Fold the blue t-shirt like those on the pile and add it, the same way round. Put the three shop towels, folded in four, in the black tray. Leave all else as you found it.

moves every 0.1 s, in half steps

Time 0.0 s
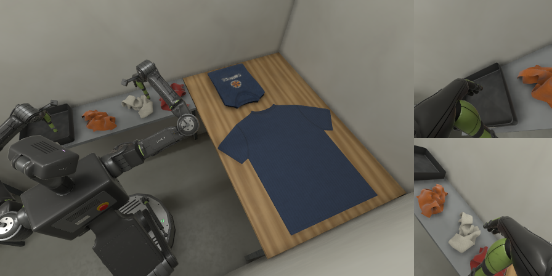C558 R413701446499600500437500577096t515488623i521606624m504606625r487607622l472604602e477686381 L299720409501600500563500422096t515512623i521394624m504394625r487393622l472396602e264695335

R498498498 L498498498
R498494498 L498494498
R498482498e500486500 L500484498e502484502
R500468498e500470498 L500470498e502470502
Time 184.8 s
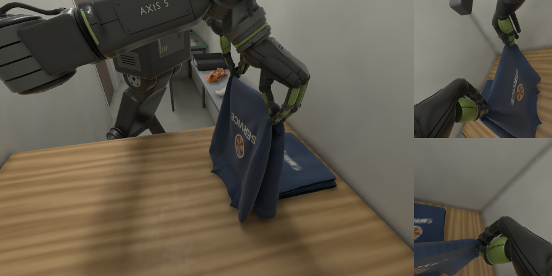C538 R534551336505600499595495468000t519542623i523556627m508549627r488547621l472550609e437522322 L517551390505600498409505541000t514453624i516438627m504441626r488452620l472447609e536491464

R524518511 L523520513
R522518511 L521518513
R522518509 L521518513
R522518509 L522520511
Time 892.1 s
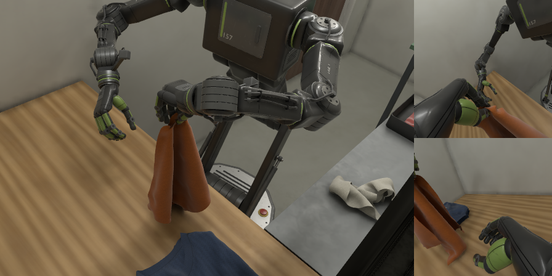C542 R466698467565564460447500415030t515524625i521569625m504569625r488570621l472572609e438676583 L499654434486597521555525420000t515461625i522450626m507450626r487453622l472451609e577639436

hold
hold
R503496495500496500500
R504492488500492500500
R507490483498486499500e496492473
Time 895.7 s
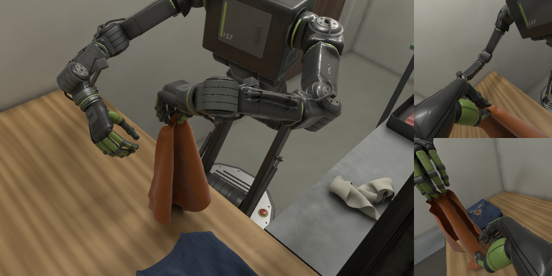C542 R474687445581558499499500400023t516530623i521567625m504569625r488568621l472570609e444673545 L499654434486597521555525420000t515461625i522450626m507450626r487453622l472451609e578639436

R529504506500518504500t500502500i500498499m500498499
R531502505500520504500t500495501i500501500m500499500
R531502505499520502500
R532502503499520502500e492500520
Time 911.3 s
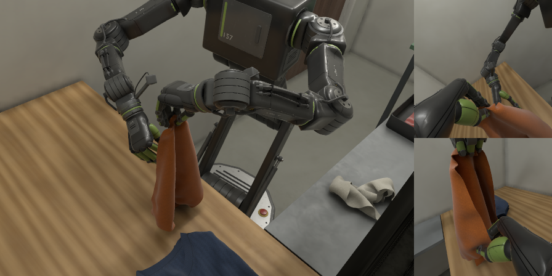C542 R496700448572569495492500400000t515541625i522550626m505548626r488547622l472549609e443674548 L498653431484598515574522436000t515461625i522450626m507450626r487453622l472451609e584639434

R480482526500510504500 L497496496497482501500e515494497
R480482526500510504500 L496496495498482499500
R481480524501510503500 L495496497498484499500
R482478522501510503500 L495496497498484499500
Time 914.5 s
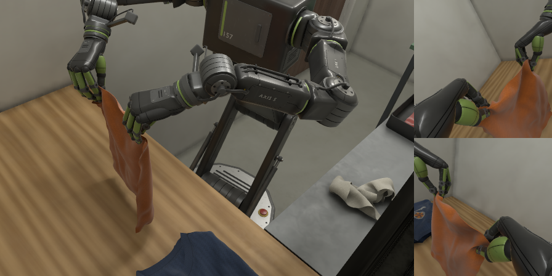C542 R450662456525591467452482414000t516541625i522550626m505547626r488547622l472549609e430648564 L478651418474596508595524519000t515461625i522450626m507449627r487453622l472451609e584633434

R480472494499506511500 L489496494503486504500
R479470493499506511500 L489496494503486504500
R479470493500504509500 L489498494501486503500
R481470493500504509500 L489498494501486503500
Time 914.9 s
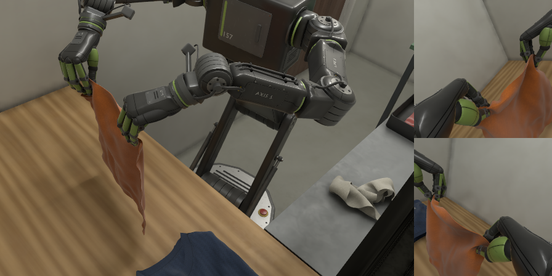C542 R445656455517592466450478416000t516541625i522550626m505547626r488547622l472549609e430645562 L475651416471596507592525529000t515461625i522450626m507449627r487453622l472451609e583633434

R483474493500506509500 L489498494502488501500
R486476493500504509500 L491498495502490501500
R488480494501504507500 L493498496502490501500
R491484495499502506500 L496496498
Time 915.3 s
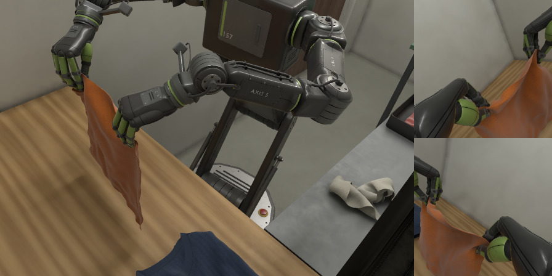C542 R441652453511593466449476417000t516541625i522550626m505547626r488547622l472549609e430643559 L473651415470595507590525536000t515461625i522450626m507449627r487453622l472451609e581632435

R498490499 L500496500499496502500
R502494501 L502498501
R502496501500502500500
hold
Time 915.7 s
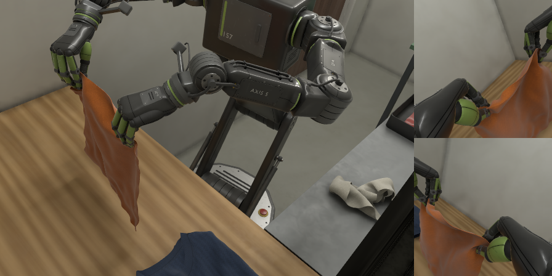C542 R440651452510593465449475418000t516541625i522550626m505547626r488547622l472549609e430642559 L472651415470595506589526537000t515461625i522450626m507449627r487453622l472451609e581632435

hold
hold
hold
hold
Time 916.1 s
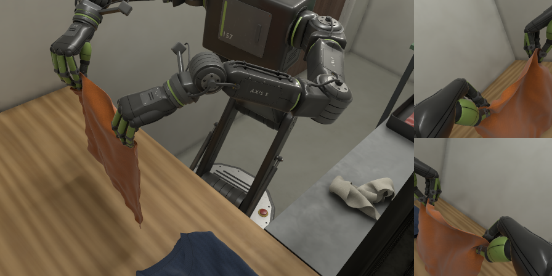C542 R440651452510593465449475418000t516541625i522550626m505547626r488547622l472549609e430642559 L472651415470595506589526537000t515461625i522450626m507449627r487453622l472451609e581632435

hold
hold
hold
hold
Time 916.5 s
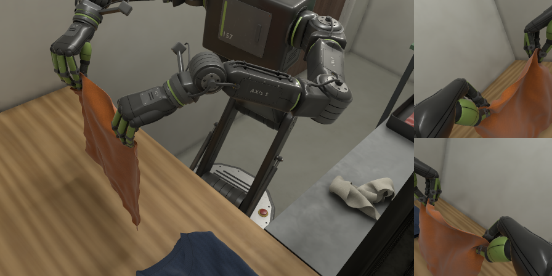C542 R440651452510593465449475418000t516541625i522550626m505547626r488547622l472549609e430642559 L472651415470595506589526537000t515461625i522450626m507449627r487453622l472451609e581632435

hold
hold
R492498498499500502500 L494498499500498500500
R480498494498502504500 L484498496499496502500
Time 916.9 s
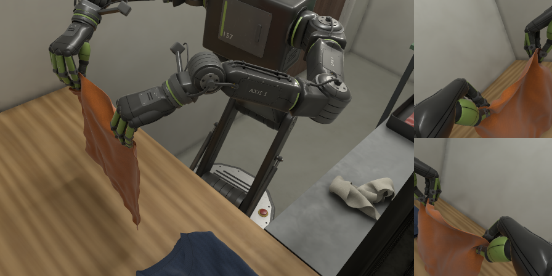C542 R439651452509593465449474418000t516541625i522550626m505547626r488547622l472549609e430642559 L471651415470595506589526538000t515461625i522450626m507449627r487453622l472451609e580632435

R470500489495502504500 L472500492497494505500
R464502488495504504500 L466502491496492507500
R458506485495504506500 L463506492495490506500
R458508485494504508500 L464506491495488506500
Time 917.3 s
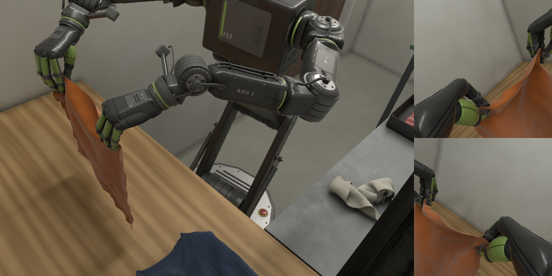C542 R430653448505592462448469420000t516540625i522550626m505547626r488547622l472549609e430643558 L463653412466594501585531543000t515461625i522450626m507449627r487453622l472451609e575633436

R462510487494506508500 L466508491494490508500
R465510489494506508500 L471512492494490508500
R472514490495506506500 L477516492495488506500
R475516492495504506500 L480516494496488507500
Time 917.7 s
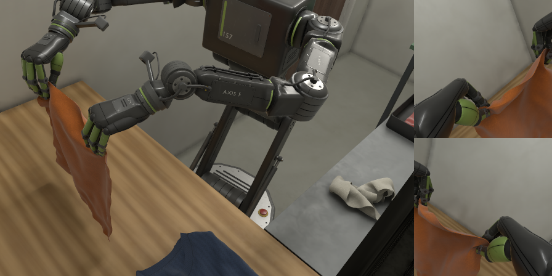C542 R422656446499591458447464424000t516540625i522550626m505547625r488547622l472549609e430645558 L456656410461592495580536548000t515461625i522450626m507449627r487453622l472451609e569634438

R480516494495504506500 L484518496496490507500
R484520496495504506500 L487522495495492504500e486508506
R488530496497502505500 L488530496496494503500
R490540497500500504500e501510498 L493536496497494501500
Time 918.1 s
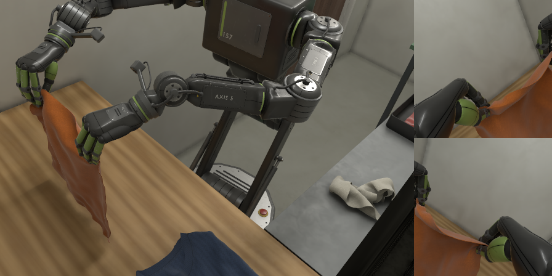C542 R418662444495590456447460425000t516540625i522550626m505547625r488547622l472549609e431649559 L453662409459591490576540552000t515461625i522450626m507449627r487453622l472451609e567637439

R495544497503500504500 L495544497497496501500
R496542498503500504500 L498544499498496499500
R504538500504500500500 L503540504500498496500
R509534505505500498500 L508536506501500494500
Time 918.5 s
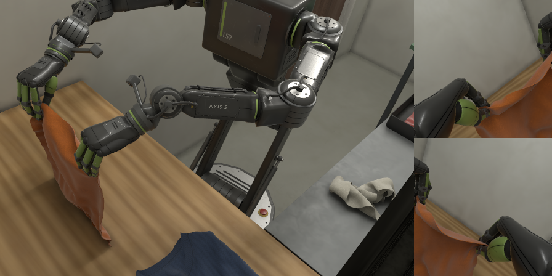C542 R417671444494591458447462424000t516540625i522550626m505547625r488547622l472549609e431651559 L452672409462592489576538553000t515461625i522450626m507449627r487453622l472451609e565641440

R512532511506500497500 L512532511504502493500
R515532515508498497500 L518532514504500493500
R520532517508498497500 L522532518504500493500
R526530520508498497500 L525530522504502493500e512506495
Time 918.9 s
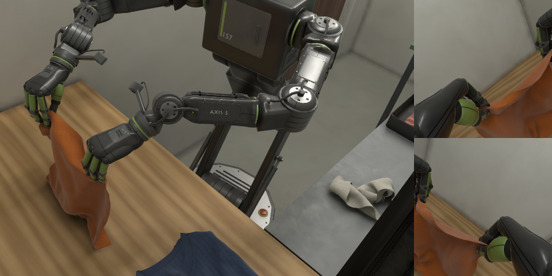C542 R420678447496593463447466422000t516540625i522550626m505547625r488547622l472549609e431654561 L455678411466594491578533554000t515461625i522450626m507449627r487453622l472451609e567644439

R526530523506500497500 L526528525504502493500e516504495
R527530525506500497500 L530528525504500493500
R529528526508498497500 L531530527505500491500
R531528527509498496500 L531530527506502492500
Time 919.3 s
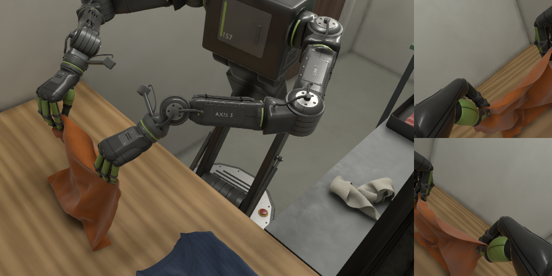C542 R426686453499595468447473420000t516541625i522550626m505547626r488547622l472549609e431656564 L461686417472596495580527554000t515460625i522450626m507449627r487453622l472451609e571646438

R529528526509498496500 L529530526505502494500
R530528525508498497500 L529528526504500493500
R528528524506498497500 L527530525504500493500
R526528523506500497500 L526528525504502493500
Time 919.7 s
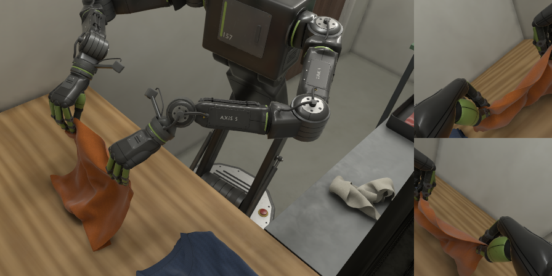C542 R432693459502596474447479418000t516541625i522550626m505547626r488547622l472549609e431658568 L467693423476597498582521554000t515460625i522450626m507449627r487453622l472451609e575649437

R525528522506500497500 L525528522504502493500
R525528522506498497500 L525528522504500493500
R525528522505498498500e500502509 L526528525505500496500e512506499
R526528523505500498500 L526528525503502495500
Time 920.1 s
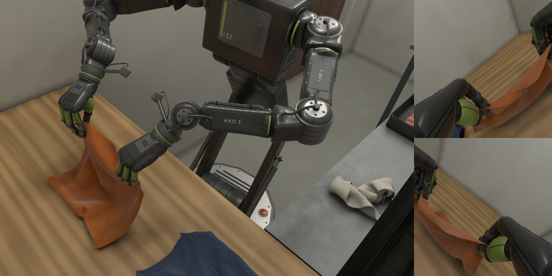C542 R437699463504597478448483417000t516541625i522551626m505547626r488547622l472549609e431659570 L472699428481598500583516554000t515460625i522450626m507449627r487453622l472451609e578651437

R525526522505500498500 L526528523503502495500
R525528522506498497500 L526528523505500496500
R526528523506498497500 L525526522505500496500
R526526523505500498500 L525526522503500495500
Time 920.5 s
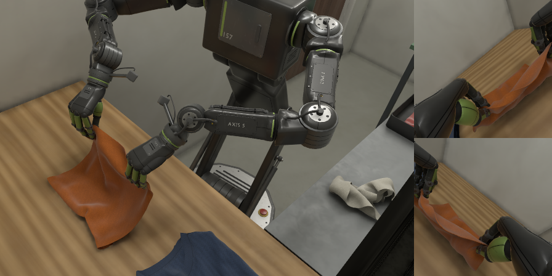C542 R442706468506598482448488415000t516541625i522551626m505547626r488547622l472549609e432661573 L477705433484599503584512554000t515460625i522449626m507449627r487453622l472451609e582653436

R526526523505500498500 L526528525503502495500
R526528525505498498500 L527528525503502495500
R526526523505498498500 L526526523503500495500
R526526523506500497500 L526526525503500495500
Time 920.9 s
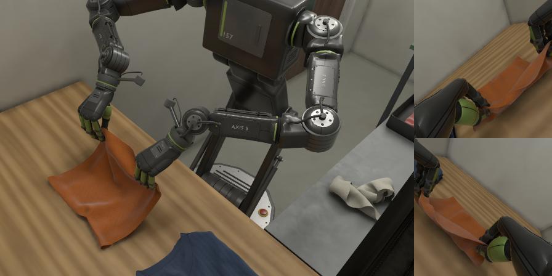C542 R447711473508599485448491415000t516541625i522551626m505547626r488547622l472549609e432663575 L482711437488599505584508553000t516460625i522449626m507449627r487453622l472451609e584656437

R525526522505500498500 L526528525505500496500
R524528524505498498500 L525526522502500496500
R524528524 L526528523502500496500e511510501
R526526525503500499500 L526526525e511508501
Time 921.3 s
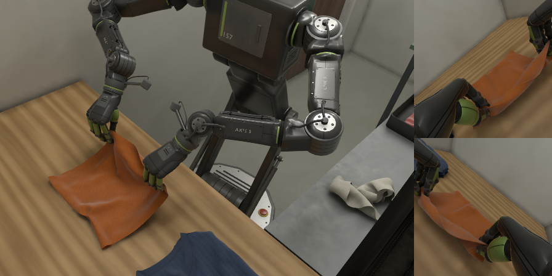C542 R452718478509599489449495414000t516541625i522551626m505547626r488547622l472549609e433665577 L487718442491599507584504554000t515460625i522449626m507449627r487453622l472451609e587659437

R526526523 L526526525501502498500
R526526523503500499500 L526526525502502496500
R526528523 L526528525
R526528525503500499500 L526528523
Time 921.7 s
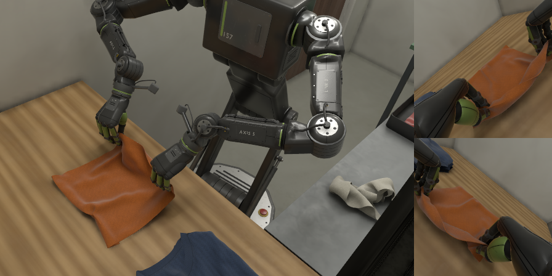C542 R458725483510599490449497414000t516541625i522551626m506548626r488547622l472549609e435668580 L493724448493599508585502553000t515460625i522449626m507449627r487453622l472451609e590662438

R526528525 L527528525501500498500
R526526525503500499500e503506508 L526526525
R525524522 L523524521501500498500
R520520517 L522522518
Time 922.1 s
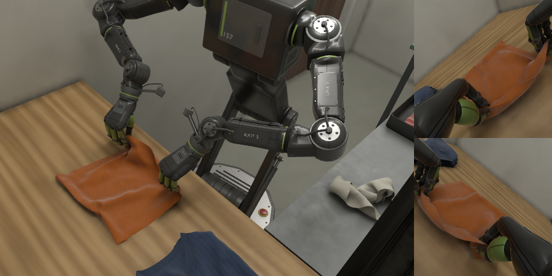C542 R462731488511599492449499414000t516541625i522551626m506548626r488547622l472549609e436670582 L498730453494599508585501553000t515460625i522449626m507449627r487453622l472451609e594666439

R517518515501500498500 L519516516503500499500
R514512512 L514512512
R507506508 L507506508501500498500
R504500505
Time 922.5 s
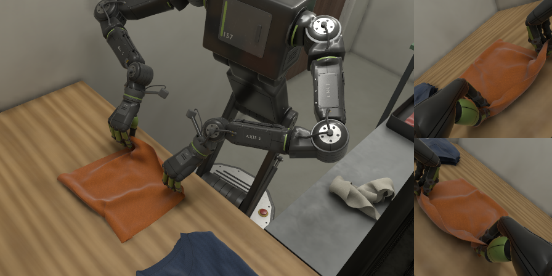C542 R465733490512599492449499414000t516541625i522551626m506548626r488547622l472549609e436672583 L500733455495599509585499553000t515460625i522449626m507449627r487453622l472451609e595668440

R502498501 L502498501
hold
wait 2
Lt504468484i497518492m498510494r500498500l500498500
Lt501486494i499501499m498498498r499489501l498490501
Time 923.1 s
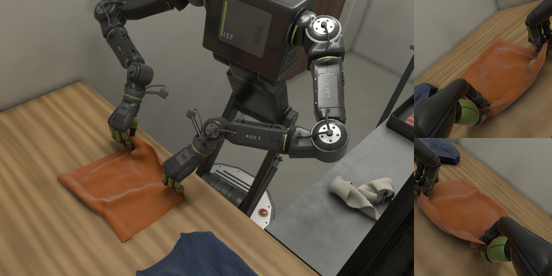C542 R465733490512599492449499414000t516541625i522551626m506548626r488547622l472549609e436672583 L500733455495599509585499553000t515460625i522449626m504449626r487452622l472450609e595668440

Lt500509499i499487501m498484499r500477502l499478501
Lt500519500i499482500m500480499r500479500l501478500
Lt500523501i499482500m500483500r501487499l502487499
Lt500512501i500490499m500493500l501495499
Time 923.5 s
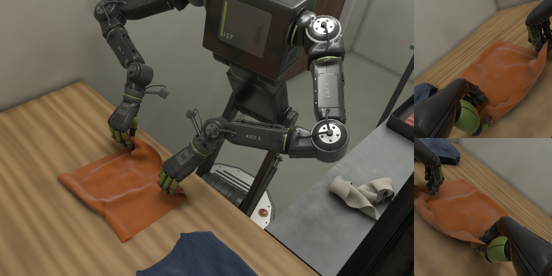C542 R465733490512599492449499414000t516541625i522551626m506548626r488547622l472549609e436672583 L500733455495599509585499553034t515478624i521430626m504429625r487429622l472427610e595668440

Lt500503500i500497499
Lt500499500
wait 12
L502490501t500504500i500496500m500496500r500496500l500496500
L502482501497500501500
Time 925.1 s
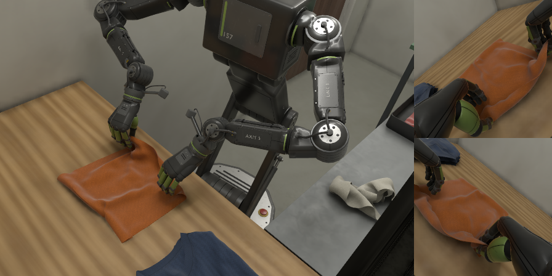C542 R465733490512599492449499414000t516541625i522551626m506548626r488547622l472549609e436672583 L500732455495599510585499553036t515479624i521428625m504428625r487427622l472425609e595668440

L504472500
L506468501498500499500
L507468499498498499500e500478491
L508470497496498498500
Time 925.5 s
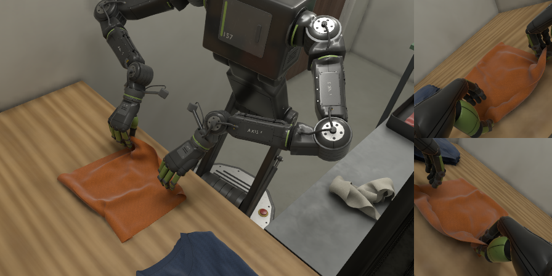C542 R465733490512599492449499414000t516541625i522551626m506548626r488547622l472549609e436672583 L500726455495600508585500553042t515482624i521425625m504425625r487424622l472423609e596665438

L513472496495500497500
L516474495495500497500
L521478490495500497500
L523478485495500497500
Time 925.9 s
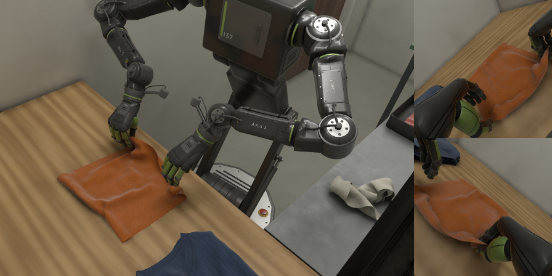C542 R465733490512599492449499414000t516541625i522551626m506548626r488547622l472549609e436672583 L504721453497600504584501554042t515482624i521425625m504425625r487424622l472423609e598661437

L527480483495500497500
L529484483496500495500
L525488486
L519492490498500499500
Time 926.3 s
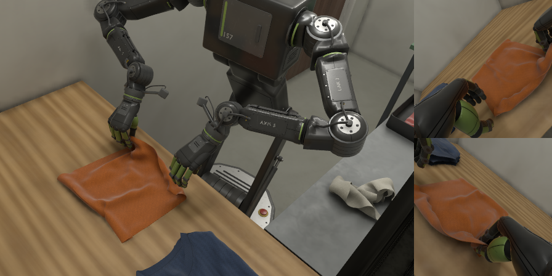C542 R465733490512599492449499414000t516541625i522551626m506548626r488547622l472549609e436672583 L509718450499600501584500554042t515482624i521425625m504425625r487424622l472423609e603658436

L512496495
hold
L502498501
hold
Lt500505500i500495500m500495500r500495499l501494500
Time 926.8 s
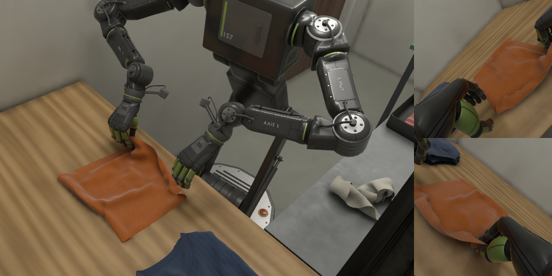C542 R465733490512599492449499414000t516541625i522551626m506548626r488547622l472549609e436672583 L510718448500600500584500554043t515482624i521425625m504424625r487424622l472422609e604658436

L498502504t500514500i500486500m500486500r500487500l501489500
L495506506498498499500r500488500
L492512507498494499500
L490518511500494500500l500497499
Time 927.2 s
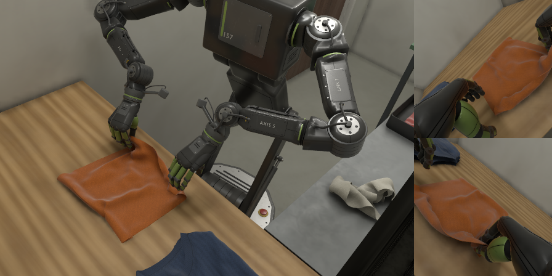C542 R465733490512599492449499414000t516541625i522551626m506548626r488547622l472549609e436672583 L509720449500600500583500556069t515495624i521411625m504411625r487411622l473411609e602659437

L489522512500494500500
L490524511500492500500
L493524510500492500500l500499500e479514505
L494524508500492500500
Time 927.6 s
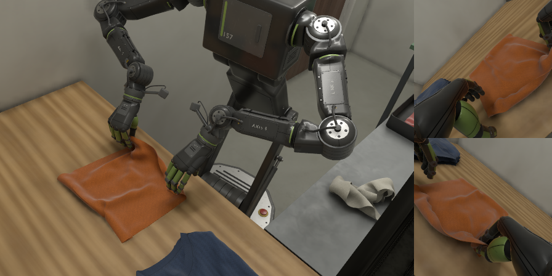C542 R465733490512599492449499414000t516541625i522551626m506548626r488547622l472549609e436672583 L507726451500600500580500560070t515496624i521411625m504411625r487411622l473408608e598663438

L495524506
L496526507500496500500
L498526508500496500500
L499526506499496502500
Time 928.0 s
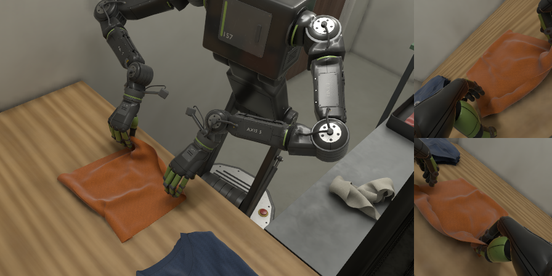C542 R465733490512599492449499414000t516541625i522551626m506548626r488547622l472549609e436672583 L505731453500600500578500563070t515496624i521411625m504411625r487411622l473409608e595667439

L500526504
L500522504500498500500
L503518504500498500500
L504514502
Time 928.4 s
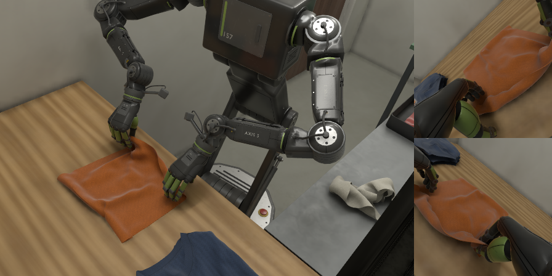C542 R465733490512599492449499414000t516541625i522551626m506548626r488547622l472549609e436672583 L505736453500600500577500564070t515496624i521411625m504411625r487411622l473409608e594670441

L502506501500498500500
L502500501
hold
hold
L505498503
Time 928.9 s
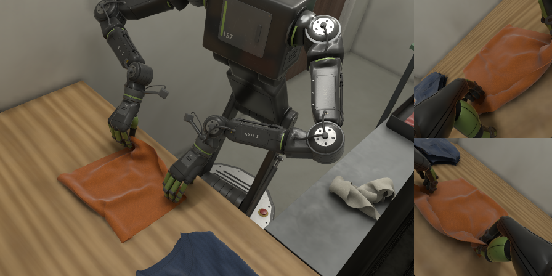C542 R465733490512599492449499414000t516541625i522551626m506548626r488547622l472549609e436672583 L505737453500600500576500565070t515496624i521411625m504411625r487411622l473409608e594671441

L506498505
L508500506
L510500507
L512498508
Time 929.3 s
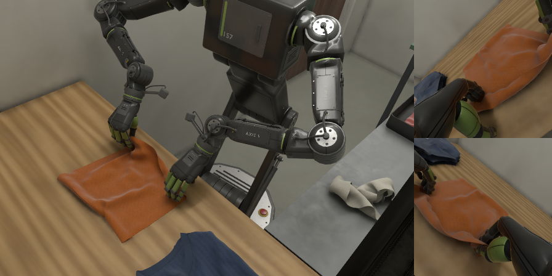C542 R465733490512599492449499414000t516541625i522551626m506548626r488547622l472549609e436672583 L506737455500600500576500565070t515496624i521411625m504411625r487411622l473409608e595672441

L511498510e504496497
L511498510
L511498510
L511496510
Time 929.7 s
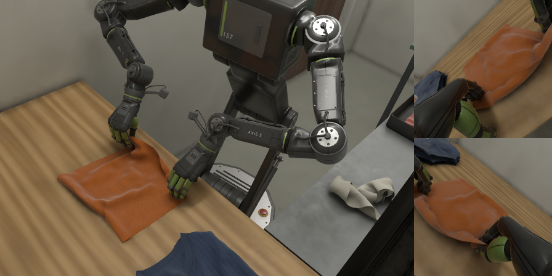C542 R465733490512599492449499414000t516541625i522551626m506548626r488547622l472549609e436672583 L508737456500600500576500565070t515496624i521411625m504411625r487411622l473409608e596671441

L511494510
L509492509
L509492509
L512492508
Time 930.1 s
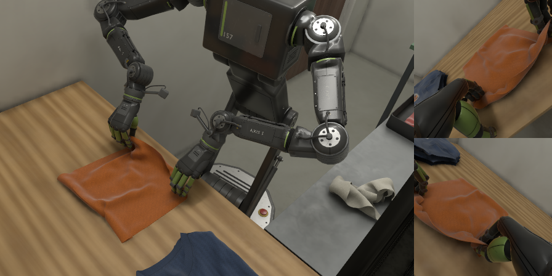C542 R465733490512599492449499414000t516541625i522551626m506548626r488547622l472549609e436672583 L510736458500600500576500565070t515496624i521411625m504411625r487411622l473409608e597671441

L512492508
L511492510
L509492509
L510494507
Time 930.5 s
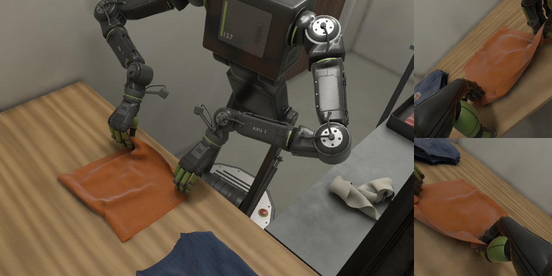C542 R465733490512599492449499414000t516541625i522551626m506548626r488547622l472549609e436672583 L512735460500600500576500565070t515496624i521411625m504411625r487411622l473409608e599671441

L509494509
L507494508
L504496505
L504498502
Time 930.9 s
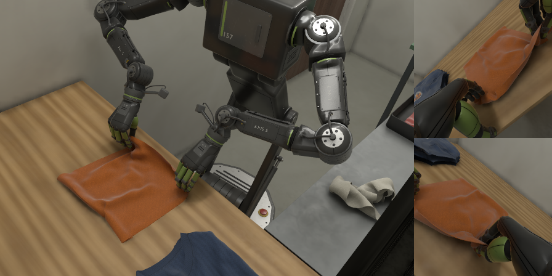C542 R465733490512599492449499414000t516541625i522551626m506548626r488547622l472549609e436672583 L513734461500600500576500565070t515496624i521411625m504411625r487411622l473409608e599671441

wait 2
L504498502
L506500505499500502500
L508502506
L510502507
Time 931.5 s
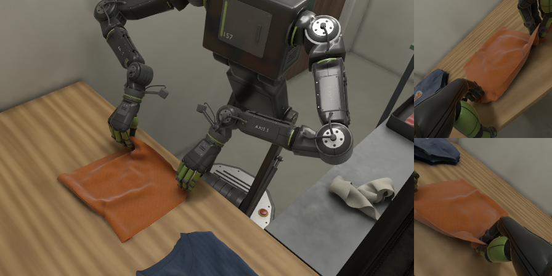C542 R465733490512599492449499414000t516541625i522551626m506548626r488547622l472549609e436672583 L514734462500600500576501565070t515496624i521411625m504411625r487411622l473409608e600672442

L510502507
L511502510
L511500510
L512500508
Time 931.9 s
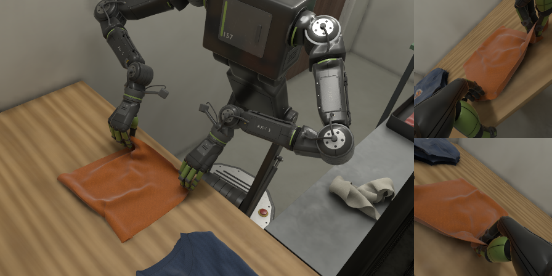C542 R465733490512599492449499414000t516541625i522551626m506548626r488547622l472549609e436672583 L516735464500600499576501565070t515496624i521411625m504411625r487411622l473409608e601673442

L513500509
L512500511e504496497
L512500511
L512498508
